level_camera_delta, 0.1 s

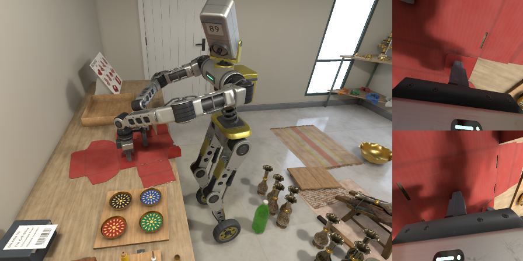R -248 690 965, 18 88 -44, 36 -48 -80, 0. L -300 684 833, -1 100 0, 38 1 -93, 0. Base. Camera 706, 2 53 85, 100 -3 0

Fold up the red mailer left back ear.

R502510499502500499501 L507464478500500500500 B500500500
